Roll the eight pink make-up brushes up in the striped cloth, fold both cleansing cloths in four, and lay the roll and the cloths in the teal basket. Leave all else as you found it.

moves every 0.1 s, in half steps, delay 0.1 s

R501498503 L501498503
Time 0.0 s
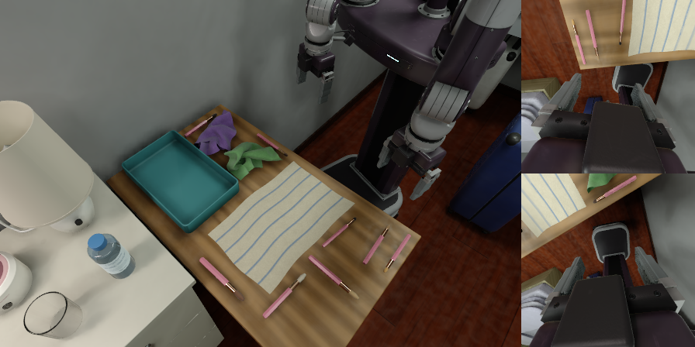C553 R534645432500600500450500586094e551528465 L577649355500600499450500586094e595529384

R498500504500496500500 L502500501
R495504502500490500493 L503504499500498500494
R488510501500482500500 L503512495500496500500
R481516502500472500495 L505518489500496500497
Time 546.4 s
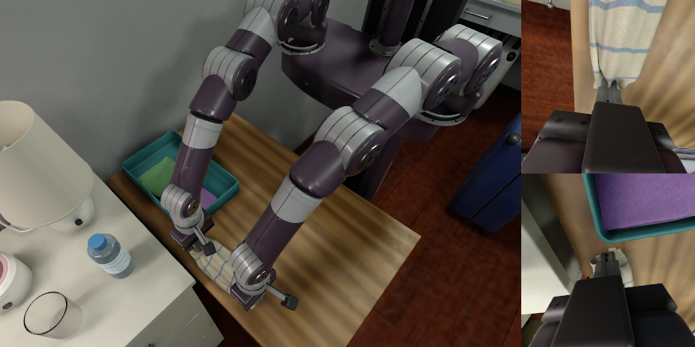C553 R455694336499600499568501573004e484591381 L494696302500600500568500573004e534590336

R504472504 L503470504
R504472504 L503472504
R504472506 L505474503
R504472506503500499500 L504472504502500501500
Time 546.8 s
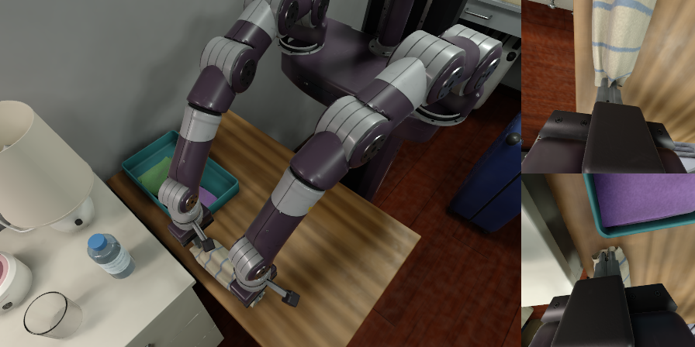C553 R456689337500600500568500573004e484585382 L494690303500600499568500573003e534585336

R505474507 L506472505
R506474505500500500500 L508474506
R507474508 L508474506
R505472507 L505472507
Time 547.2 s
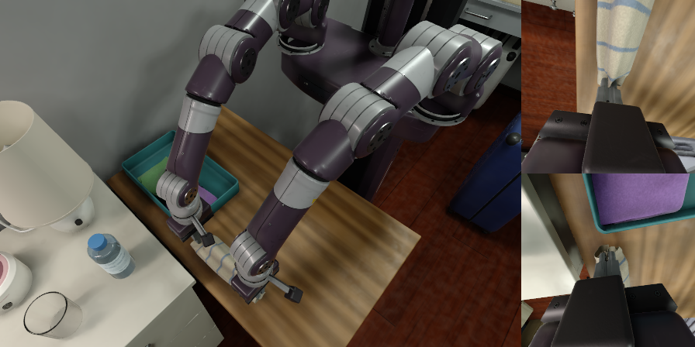C553 R457684338500600500568500573004e485580382 L495685304500600500568500573003e535578336

R505472507 L505472507
R507474508 L506474505
R507474508 L506474505
R505474507 L506474505
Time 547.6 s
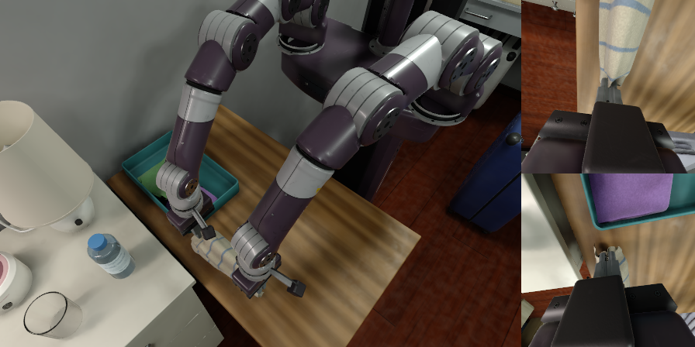C553 R458679339500600500568500573004e486574383 L496679305500600500568500573003e536573337

R504478506 L506478505
R504486506 L504486504
L501492503
hold
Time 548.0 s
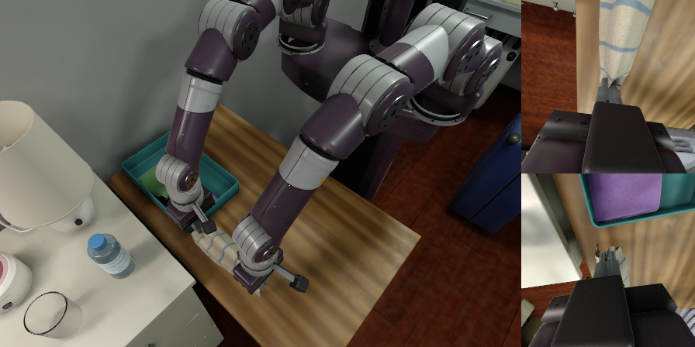C553 R459675340500600500568500573004e486571384 L497676305500600500568500573003e536570338

L502498501
hold
hold
hold
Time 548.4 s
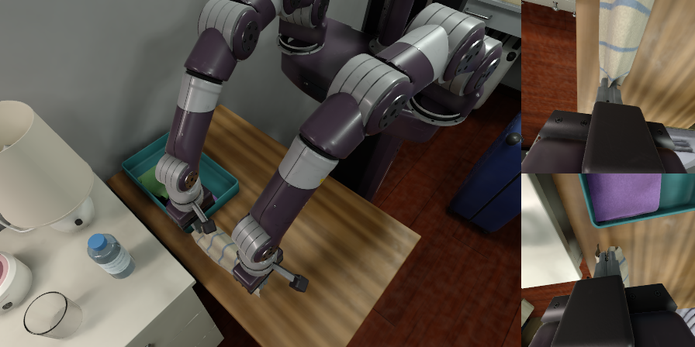C553 R459675340500600500568500573004e486571384 L497676305500600500568500573003e537570338

hold
hold
hold
hold
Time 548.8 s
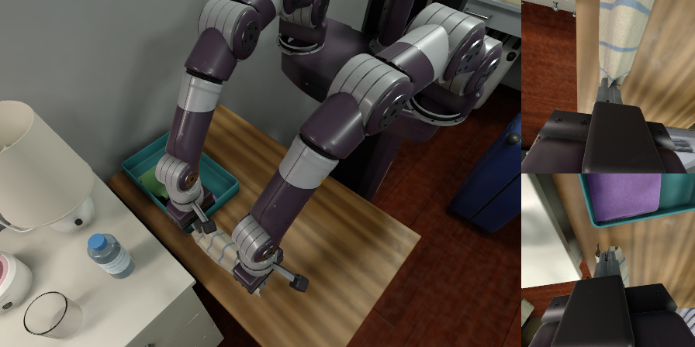C553 R459675340500600500568500573004e486571384 L497676305500600500568500573003e537570338

hold
hold
hold
hold
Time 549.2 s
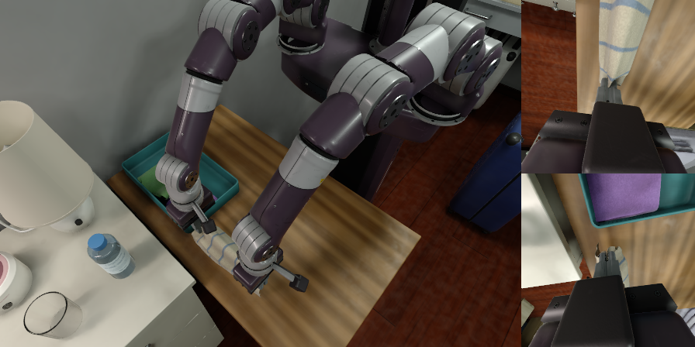C553 R459675340500600500568500573004e486571384 L497676305500600500568500573003e537570338

R503488504 L503488504
R503476508 L503476508
R504462513 L506462514
R505452521 L505452521
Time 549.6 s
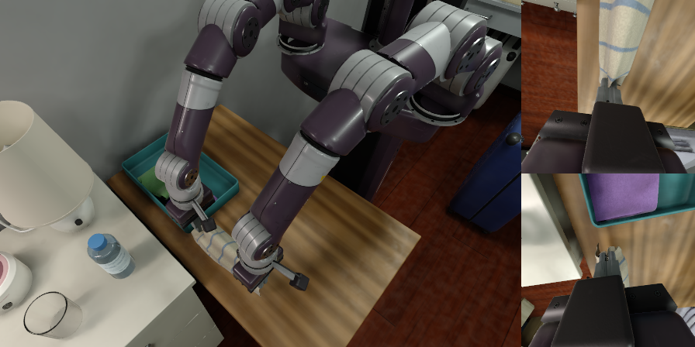C553 R459672341500600500568500573004e486567385 L497673306500600500568500573003e537566339

R500452531 L500454531501498498500
R493460541 L494462539
R487472547 L487470547
R482478549 L486478551
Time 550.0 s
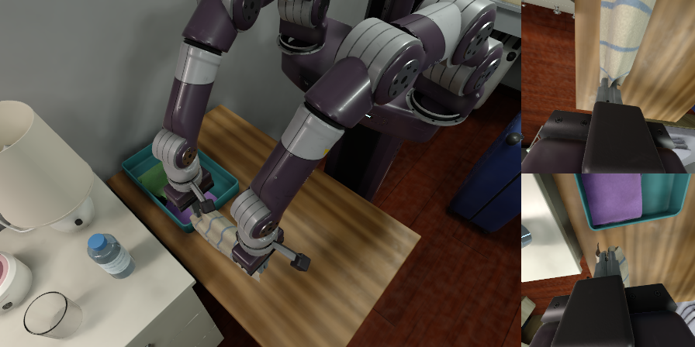C553 R458663348500600500568500573004e486557390 L496664313500600500567500574003e537558344

R482484554 L482486554
R480488553 L482490554
R480492553 L482492554
R480496553 L480494553
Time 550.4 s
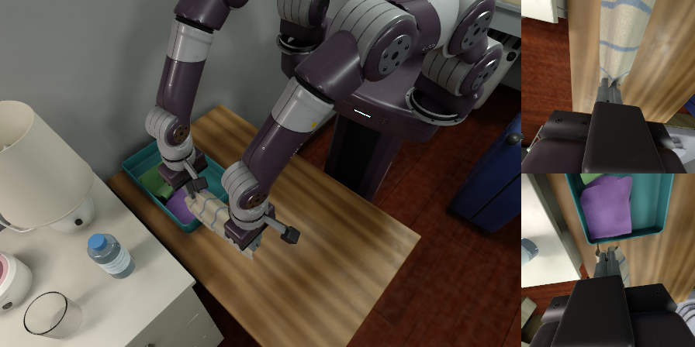C553 R454660359500600500568500573004e483552397 L492661324500600500567500574003e535555351

R478496552 L478498552
R478498552 L478500552
R478498552 L478498552500500500500
R478496552 L480498553
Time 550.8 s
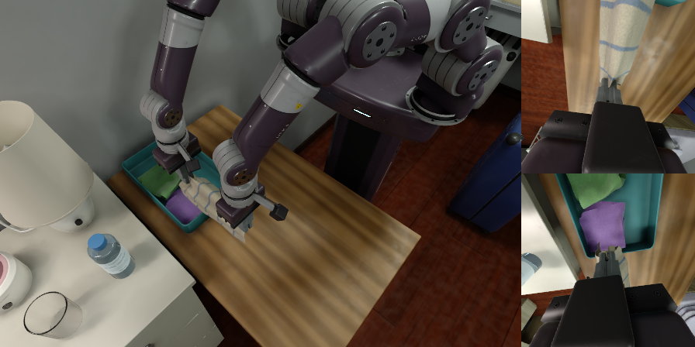C553 R449660370500600500568500573004e480549402 L487661335500600500567500574003e532555357

R478498552 L480498553
R478498552 L480500553
R478498552 L478498552
R478498552 L478498552
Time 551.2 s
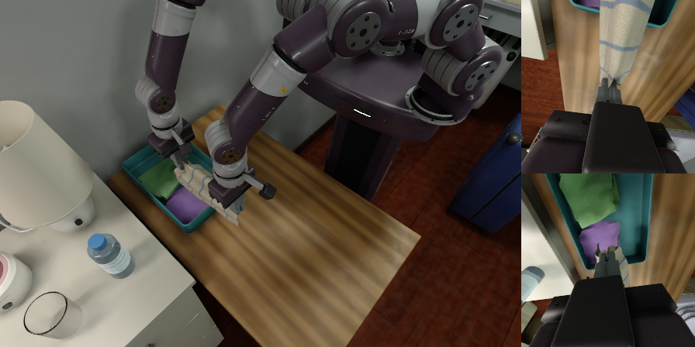C553 R444660381500600500568500573004e476548409 L482661347500600500567500574003e529555364

R478496552 L478498552
R480496553 L480500553
R480498553 L481500551
R478498552 L481500551
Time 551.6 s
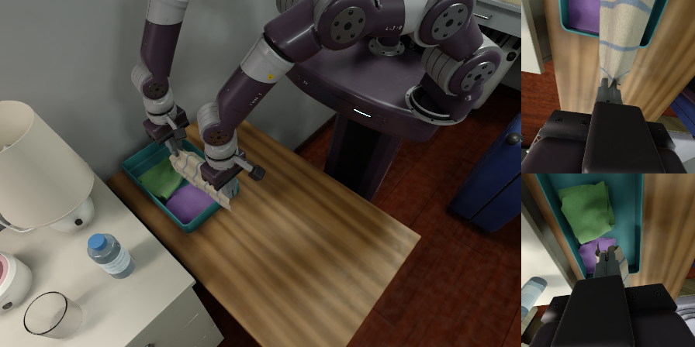C553 R439660392500600500568500573004e473547415 L477661358500600500567500574003e527557370

R479498550 L478498552
R479500550 L480500553
R479502550 L481504551
R481506551 L481510551
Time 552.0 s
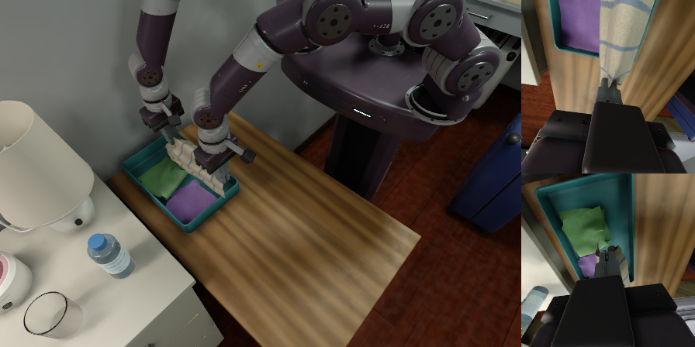C553 R434661403500600500568500573004e470547422 L472661369500600500567500574003e524559376

R483514547 L483516547
R485524544 L486524545
R491536531 L491538531
R497544519 L497548519
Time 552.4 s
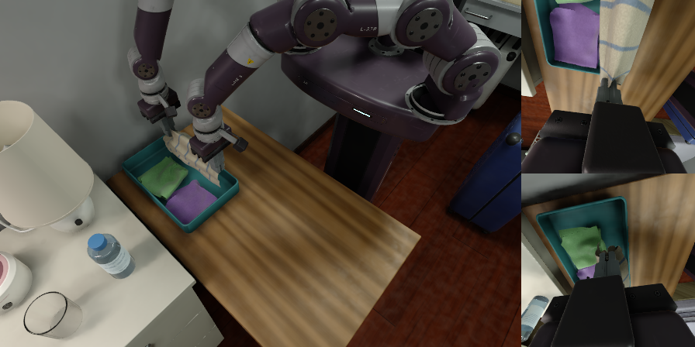C553 R429665413500600500568500573004e465551426 L468666379500600500567500574003e521565382

R500538509 L501540507
R503524504 L501526503
R504510502 L504514502
hold
